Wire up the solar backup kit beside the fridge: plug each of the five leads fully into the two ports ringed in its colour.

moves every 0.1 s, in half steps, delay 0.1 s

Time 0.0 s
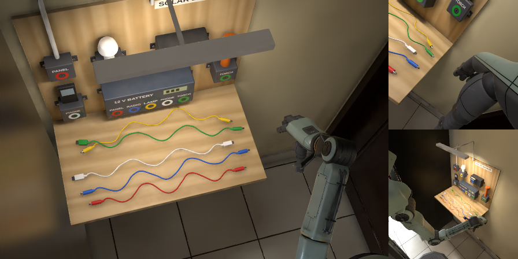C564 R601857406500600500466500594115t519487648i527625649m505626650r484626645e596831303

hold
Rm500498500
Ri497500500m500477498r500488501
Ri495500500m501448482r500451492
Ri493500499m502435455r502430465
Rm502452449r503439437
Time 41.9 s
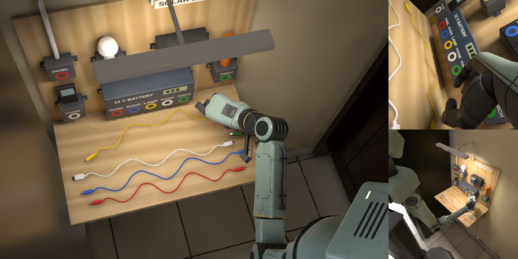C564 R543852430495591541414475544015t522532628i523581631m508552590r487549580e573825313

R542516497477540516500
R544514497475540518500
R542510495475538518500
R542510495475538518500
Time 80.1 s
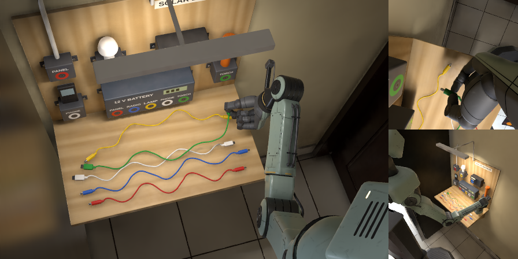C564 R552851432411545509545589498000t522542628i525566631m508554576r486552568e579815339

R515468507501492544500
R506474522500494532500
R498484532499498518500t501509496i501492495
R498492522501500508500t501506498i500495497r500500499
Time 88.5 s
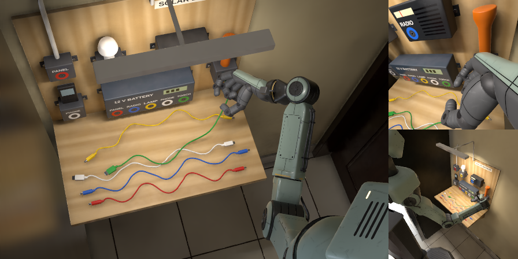C564 R540831428436571470463506593018t522530628i523583631m508552590r486548580e580816337

R452510479538464493500
R450512479536464493500
R448516478536464493500
R446516478536464495500
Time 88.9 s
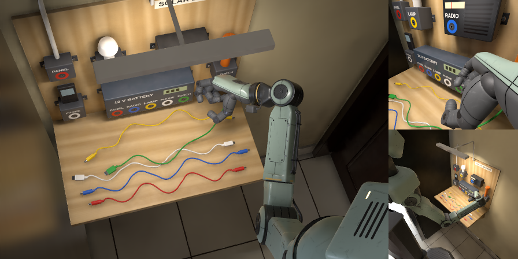C564 R529834424448582476438484577018t522530628i523583631m508552590r486548580e576818335

R444516476536464495500
R444518474536464495500
R444520472536464497500
R442520474536462497500
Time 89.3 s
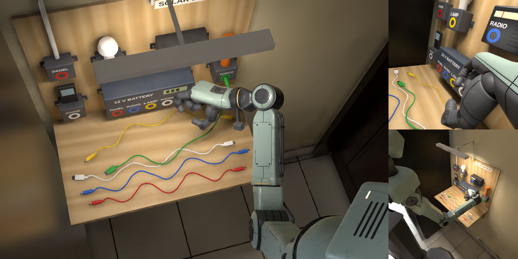C564 R517838418457589487419468550018t522530628i523583631m508552590r486548580e571819332

R442520474536462497500
R442520476536464499500
R442520476536464499500
R442520476536462499500
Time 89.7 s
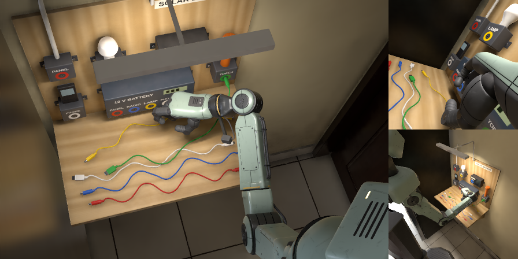C564 R506843414460592499410461519018t522530628i523583631m508552590r486548580e568819331

R442520478534462502500
R442518480534462502500
R443518482536464501500
R445516482536464503500
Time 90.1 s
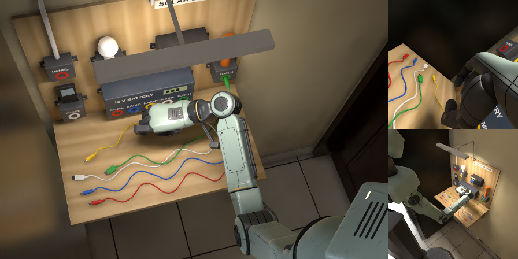C564 R491847410458590514411462476018t522530628i523583631m508552590r486548580e562818332

R445516482536462503500
R443516484536462503500
R443514484536464505500
R443514482535464508500
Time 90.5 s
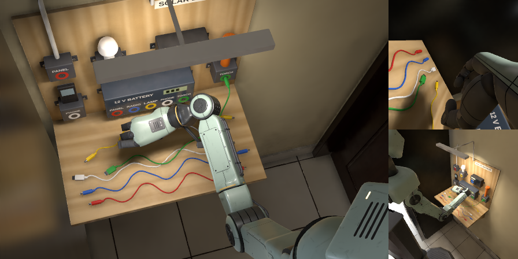C564 R479850407451584525422470446018t522530628i523583631m508552590r486548580e558817333

R442516480535462508500
R440516480535462510500
R442516478535464510500
R448520478531468508500
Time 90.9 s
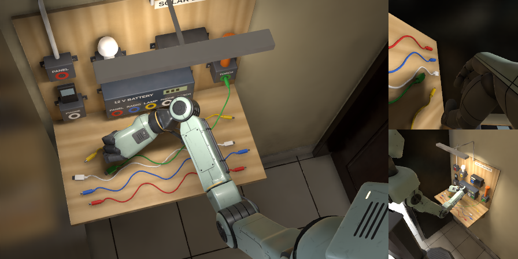C564 R464854402436571530446487417018t522530628i523583631m508552590r486548580e551815336

R461524483523474506500
R473526490517482507500
R488516495508492503500
R498504498
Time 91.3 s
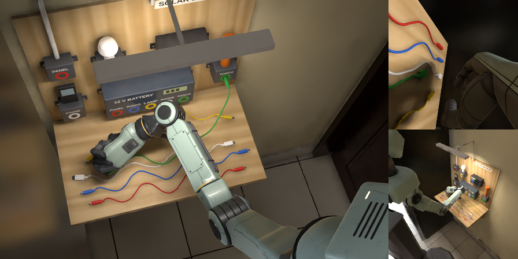C564 R457859400429564530458496409018t522530628i523583631m508552590r486548580e548813337

hold
hold
R500508494500490500500t500498501i500502500
R499518486502478500500t500495501i500505500
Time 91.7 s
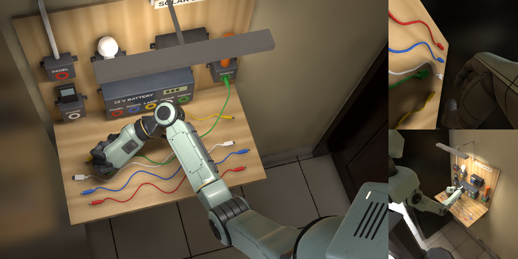C564 R457859399429564529459496409018t522530628i523583631m508552590r486548580e548813337

R501522482502474500500t499494500i499505500
R501522480502476498500t500496500
R501518484502480498500
R501512490500484500500
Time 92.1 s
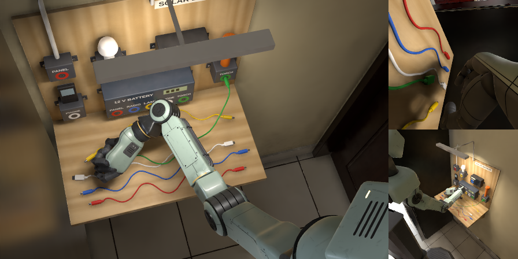C564 R457864395425564517477498403026t522525629i522588631m508552590r486548580e545809342

R502506494500490500500
hold
hold
hold
R506508500
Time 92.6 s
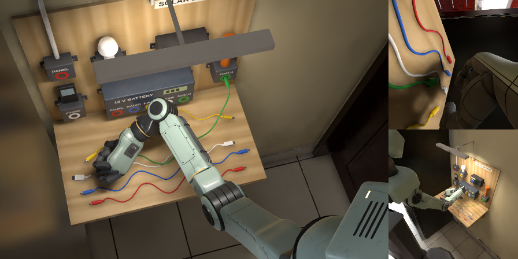C564 R457865393424564512483498401026t522525629i522588631m508552590r486548580e543807344

R514518497
R520526497
R522530496
R518530497500502498500
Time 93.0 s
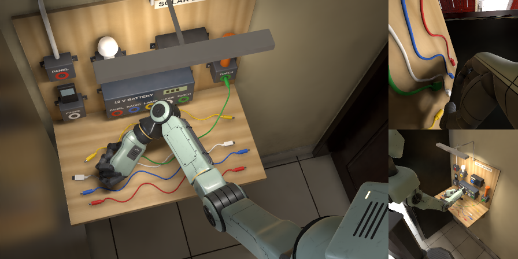C564 R459868393424564512483498401026t522525629i522588631m508552590r486548580e544808344

R510528497
R504522498
R502514500t500502500i500498500
R500508502t500505500i501495500
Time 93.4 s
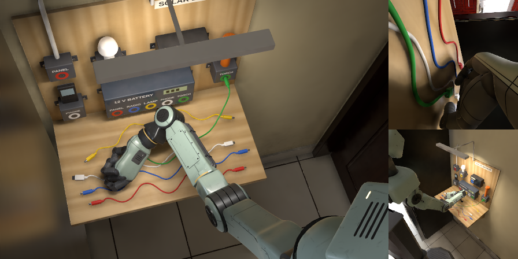C564 R462875392425565513482498402026t522525629i522588631m508552590r486548580e545808344

Ri501495500
R500500500t500504500i501495500
Ri501495500
Rt500502500i501495500
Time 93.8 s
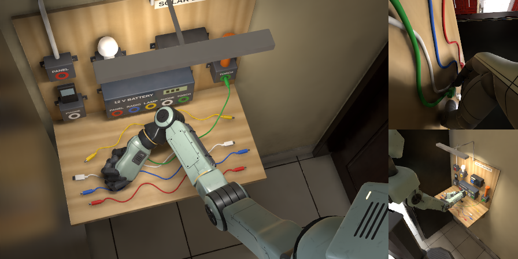C564 R462875393425565513482498402020t522529629i523584631m508552590r486548580e545808344

Rt500502500i501494500
Rt500503500i501494500
Ri501494499
Rt500499499i500498499
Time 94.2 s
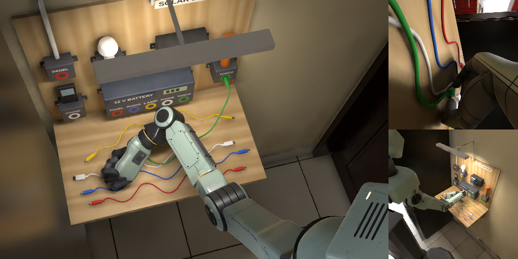C564 R462875392425565513482498402015t522532629i523580631m508552590r486548580e545808344

Rt500503498i501495497m500500498r500500499
Rt501507497i502491496m500500496r500500496
Rt501510497i502489496
R502496504500504500500m500500496r500500496
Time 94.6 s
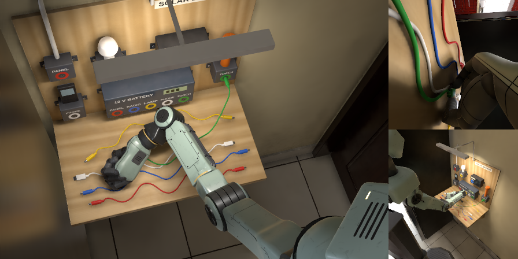C564 R462875392425565513482498402010t523535628i524576629m508552588r486548578e545808344

R505492508500510500500t500507498i501492497m501500496r500500497
R509490513500522502500r500500497
R513492519498536502500t500507498i501493498m500500496r500501497
R518494525498546502500i501493498m500500496r500501497
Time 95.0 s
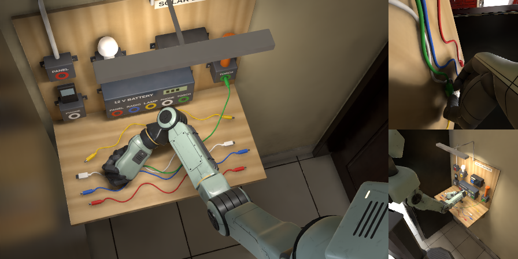C564 R464874395427565522469498405003t523539627i525570628m508552582r486548573e550813337

R520498529500550502500t500509497i501492498r500501497
R518502531500552502500t501510496i502491497m500500496r500501497
R516506529500550502500m500501497r500501497
R512510523500538500500t501511495i502490495r500501498
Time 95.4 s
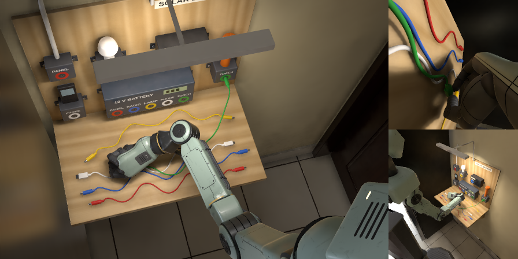C564 R468874403440565547436496423002t523540628i525569630m508552578r486550569e557821324

R509510517500528500500t501508496i501492496r500501499
R507510510502516500500t500502499i500497498m500500501r500500501
R502508504t501499501i500500499m500499501
Ri500501500r500499501
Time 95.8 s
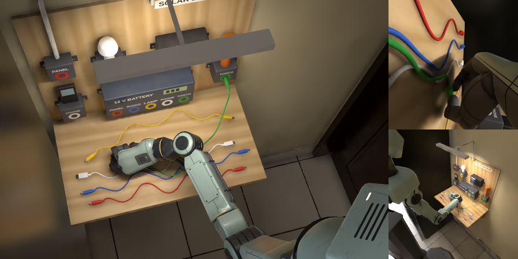C564 R470875406449565557424496435003t522540628i525570631m508553576r486551568e558822320

Rt501498500i500501500
Rt501498500i500501500
Rt501496500i500503500
Rt501495500i500504500
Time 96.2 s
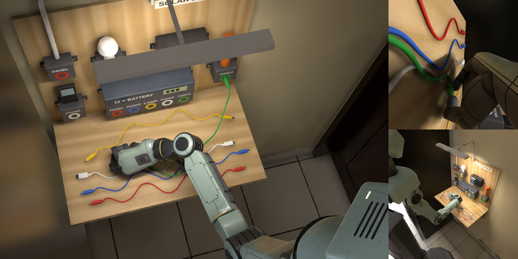C564 R470875406449565557424497436005t522538628i524571630m508552577r486550569e558822320

hold
Rt500499500
Rt499499500i499504500m500500504r500499504
R500492500t500499500i499504500m500500507r500499507
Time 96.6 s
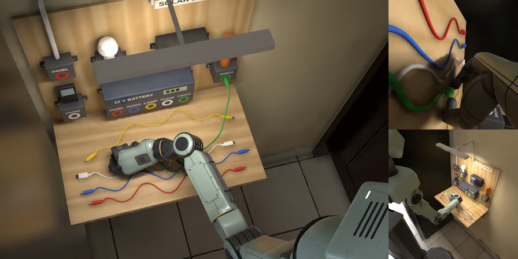C564 R470875407449565557424497436011t523533628i524575630m508552577r486550569e558822320

R500484500t500499500m500500507r500499507
R500476500m500500507r500500506
R500472500500498500500m500500505r500500504
R496476500500484500500m500500504
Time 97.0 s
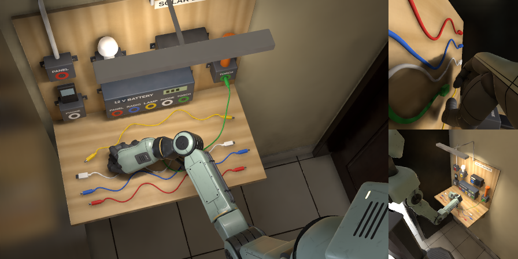C564 R470872406449565557424497435014t523533628i524579630m508552585r486548577e558822320

R492484503500468500500
R492486505500460500500
R494482504498458500500
R496484504498462500500
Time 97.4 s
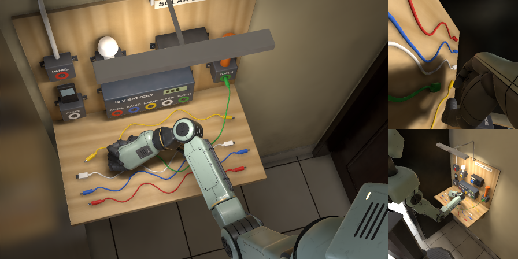C564 R468867406437564543442497419014t523533628i523579630m508552589r486548579e554817333

R496486502500472500500
R498492500500486500500
hold
hold
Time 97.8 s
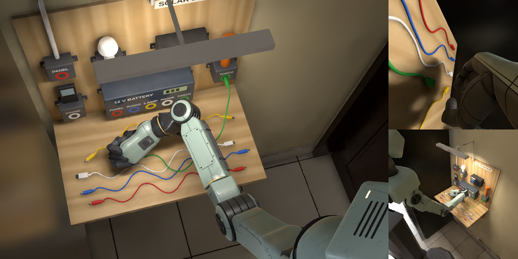C564 R468865406430564532456496410014t523533628i523579630m508552589r486548579e552813339

R510508497500492498500t499498500i499502500
R520520495500484498500
R526528494500480500500
R528532492500480500500
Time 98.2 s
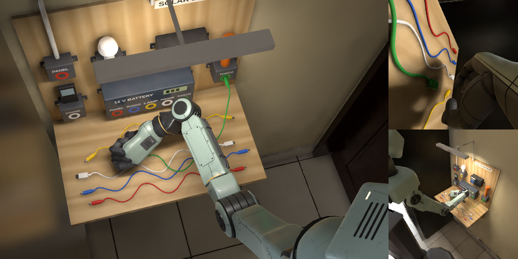C564 R470868405428564526464497407016t522531628i523581630m508552589r486548579e552810343

R522532492500484498500
R514530495500490498500
R506524498
R500514500
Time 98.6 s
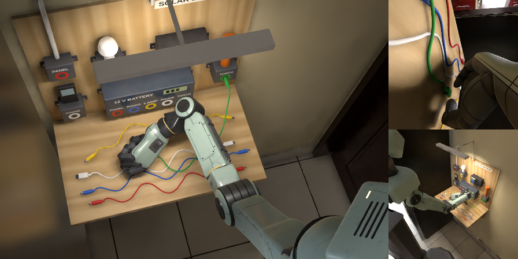C564 R474874403426564518473497404017t522531628i523581630m508552589r486548579e551807348

R500506500
hold
Rt501501500i500498500
Rt501504500i501495500
hold
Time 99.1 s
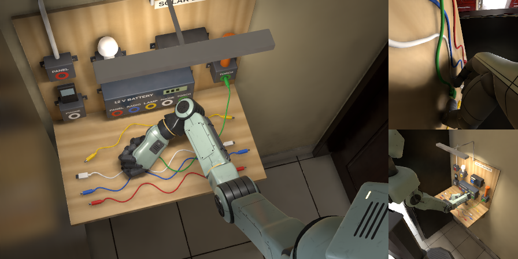C564 R474876403426565518473497404016t522531628i523580630m508552589r486548579e551806348

Rt501504500i501495500
Ri500495500
Rt500502500i500495500
Rt500502500i500495500
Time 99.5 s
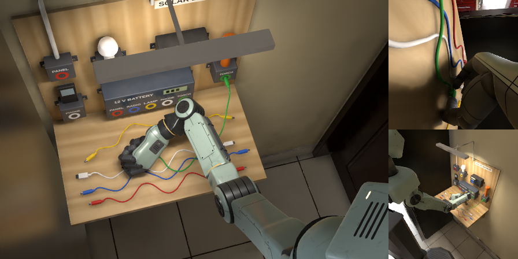C564 R475876403426565518473497404008t522536628i524574631m508552589r486548579e551806348

Rt500503500i501495500
R500502500t500504500i501495500
Rt500501500i500498499
Rt501504498i501495497m500500497r500500498
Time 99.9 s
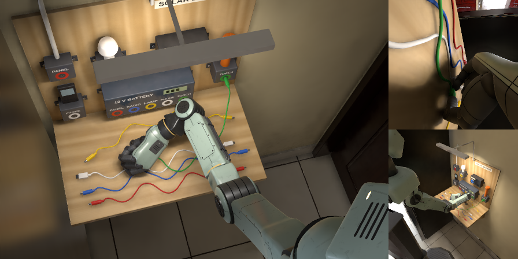C564 R475875403426565518473497404005t522537629i524572631m508552589r486548579e551807348

Rt501508496i502491495m500500496r500500496
Ri502491495
R500496500t501509497i502489495m500500496r500500497
R500490500m500500496r500500497
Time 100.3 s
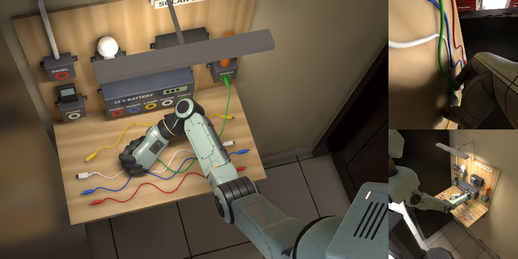C564 R474875403426565518473497404003t523539627i524571631m508552585r486549576e551807348

R500482502500498500500t500507498i501491496m500500496r500500497
R500474502t500504499i501494497m500500496r500501497
R500466500t500503499i501495497m500500496r500501497
R500464498r500501497
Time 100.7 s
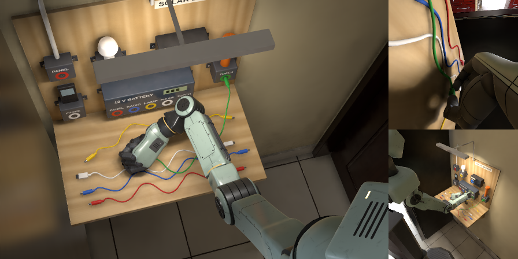C564 R475871403426565518474497403003t523539628i524570631m508552580r486549572e551808346

R498476500m500501497r500501497
hold
hold
Rm500501499r500502499
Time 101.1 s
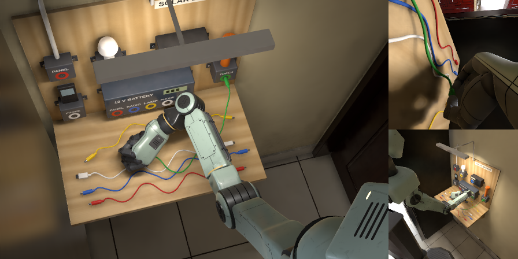C564 R474867403426565518474497403004t523539628i524570631m508553577r486550569e552809346

R502498500500502500500t500504499i501494497r500501499
R512482505500510500500t500507498i501492496
R527470510500518500500t500507497
R547474517500532498500t500508497i502491495
